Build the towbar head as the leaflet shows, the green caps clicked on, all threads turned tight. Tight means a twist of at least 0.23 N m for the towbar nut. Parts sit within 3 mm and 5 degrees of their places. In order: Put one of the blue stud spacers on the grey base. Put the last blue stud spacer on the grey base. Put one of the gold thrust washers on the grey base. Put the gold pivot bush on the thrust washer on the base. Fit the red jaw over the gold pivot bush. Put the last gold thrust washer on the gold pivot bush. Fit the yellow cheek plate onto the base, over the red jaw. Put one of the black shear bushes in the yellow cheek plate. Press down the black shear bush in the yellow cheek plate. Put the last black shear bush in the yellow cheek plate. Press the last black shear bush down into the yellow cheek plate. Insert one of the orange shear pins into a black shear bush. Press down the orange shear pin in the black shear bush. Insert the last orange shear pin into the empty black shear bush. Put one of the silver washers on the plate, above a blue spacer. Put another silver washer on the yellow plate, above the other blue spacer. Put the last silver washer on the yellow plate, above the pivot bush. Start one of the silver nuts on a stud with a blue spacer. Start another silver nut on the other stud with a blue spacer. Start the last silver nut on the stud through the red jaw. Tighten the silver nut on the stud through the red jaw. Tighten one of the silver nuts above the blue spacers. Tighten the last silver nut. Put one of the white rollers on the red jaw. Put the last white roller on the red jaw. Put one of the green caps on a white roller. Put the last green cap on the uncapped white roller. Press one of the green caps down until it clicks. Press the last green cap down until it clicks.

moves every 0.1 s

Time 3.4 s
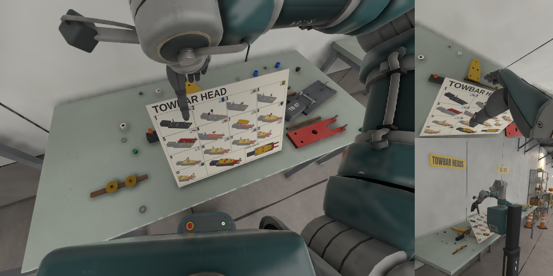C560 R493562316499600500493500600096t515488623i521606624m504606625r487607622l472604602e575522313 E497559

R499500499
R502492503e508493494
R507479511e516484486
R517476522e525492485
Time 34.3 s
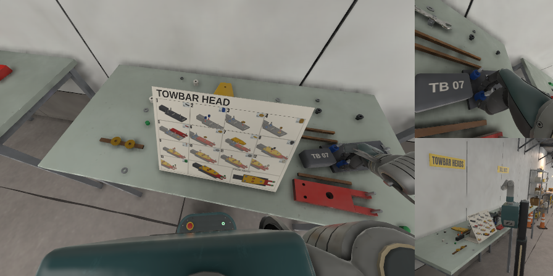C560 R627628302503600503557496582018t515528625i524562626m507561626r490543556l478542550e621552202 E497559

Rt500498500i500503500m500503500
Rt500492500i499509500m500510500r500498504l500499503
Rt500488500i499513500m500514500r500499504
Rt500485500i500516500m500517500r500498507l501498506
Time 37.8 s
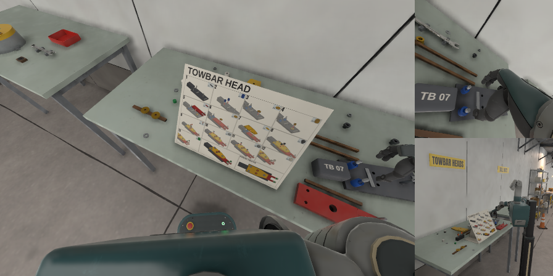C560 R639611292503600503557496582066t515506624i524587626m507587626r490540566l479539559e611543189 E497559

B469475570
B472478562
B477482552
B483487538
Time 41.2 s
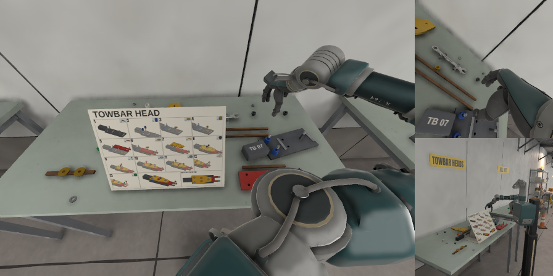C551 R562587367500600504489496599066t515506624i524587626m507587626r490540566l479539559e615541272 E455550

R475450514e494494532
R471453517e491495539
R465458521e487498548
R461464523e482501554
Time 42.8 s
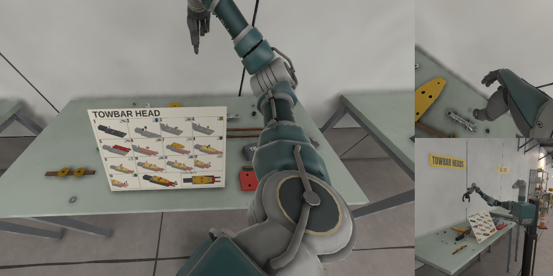C551 R491552409500600502491499600066t515506624i524587626m507587626r490540566l479539559e550556346 E455550

R449497527501500500500e452480506
R449497524
R449495517
R446496509
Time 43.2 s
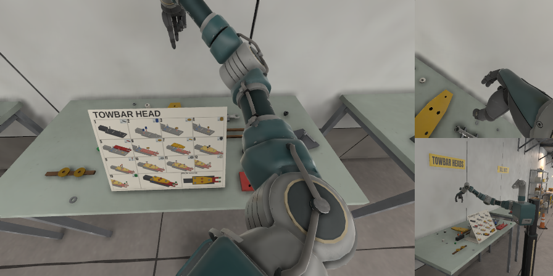C551 R469551418501600501491499600066t515506624i524587626m507587626r490540566l479539559e529548347 E455550

R444496498
R445496487501501500500e456483489
R448495477
R452495471
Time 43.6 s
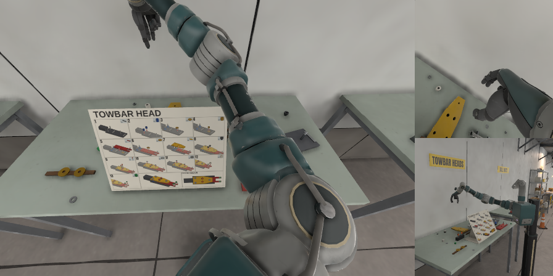C551 R447549412501600502492498600066t515506624i524587626m507587626r490540566l479539559e510540343 E455550

R455496465
R457496462
R460496458500500501500
R462496455e480494489
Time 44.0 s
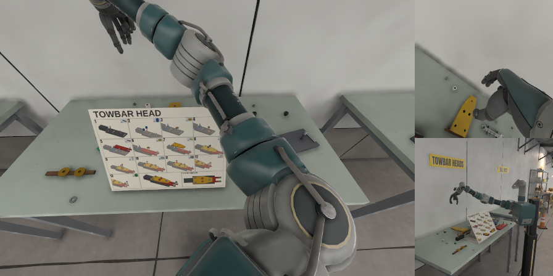C551 R429548396500600502492498600066t515506624i524587626m507587626r490540566l479539559e499539339 E455550

R464496454
R466496453500501500500
R467497451e478491486
R468498450
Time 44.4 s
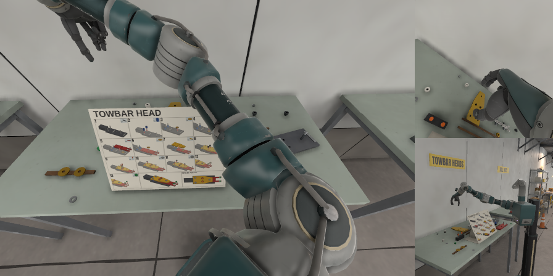C551 R415547377500600502493498600066t515506624i524587626m507587626r490540566l479539559e491535334 E455550

R469500450
R469503450499500500500e478490481
R469508451e479488480
R470511452
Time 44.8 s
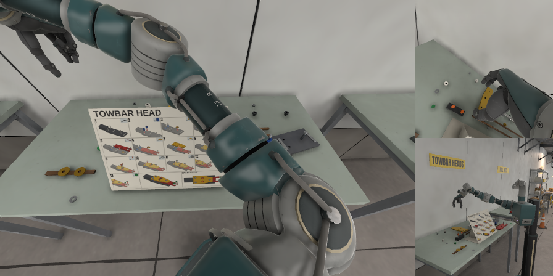C551 R402549357500600501493499600066t515506624i524587626m507587626r490540566l479539559e483531327 E455550

R471517453
R472523455e477504481
R474529459e479507482
R477534461
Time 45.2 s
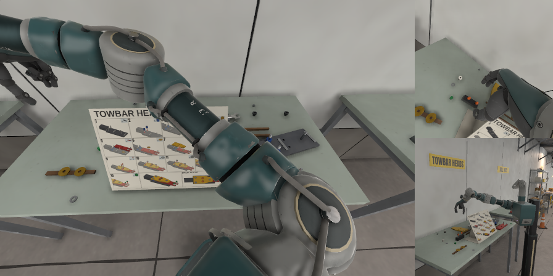C551 R390559339500600501493499600066t515506624i524587626m507587626r490540566l479539559e474533319 E455550

R479541465500501500500
R481544469e484516486
R484548473e485518488
R487550477
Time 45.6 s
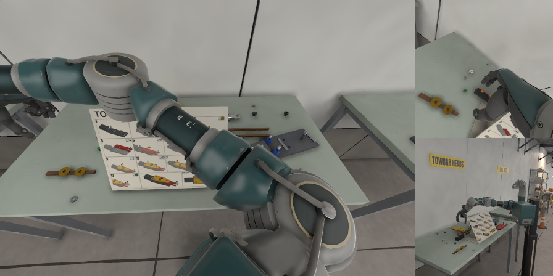C551 R382579327501600501494499600066t515506624i524587626m507587626r490540566l479539559e467540314 E455550

R490554481499500500500
R492554485
R494555488
R496555490500500501500
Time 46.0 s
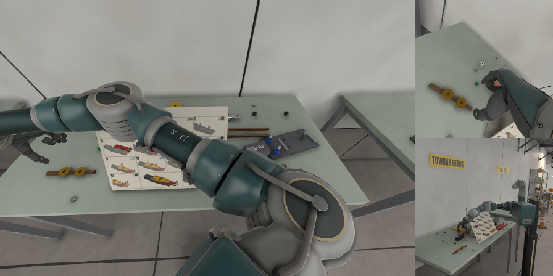C551 R379602321501600500495500600066t515506624i524587626m507587626r490540566l479539559e463552311 E455550

R498556493e496537494
R499555495
R500547496
R500535498500501500500
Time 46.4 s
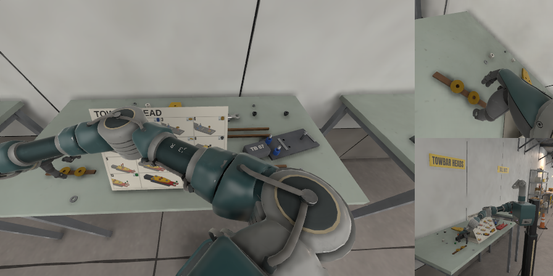C551 R378624320500600500495500600066t515506624i524587626m507587626r490540566l479539559e462565308 E455550

R500519498
R501507499500500500500
hold
hold
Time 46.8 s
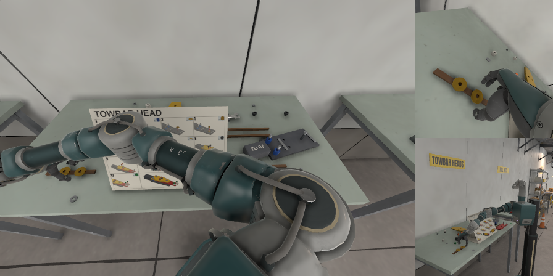C551 R378627320500600500495500600066t515506624i524587626m507587626r490540566l479539559e462568307 E455550

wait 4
R502499499
R503499499
R502499499
hold
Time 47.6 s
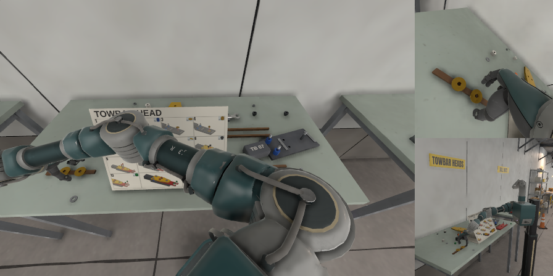C551 R378627320500600500495500600066t515506624i524587626m507587626r490540566l479539559e462568308 E455550

hold
R500506500t500505501i500498500m500496500
R500513502t500506501i500497500m500495500
R501516501m500495499
R502514500t500503500i500496500m500494500
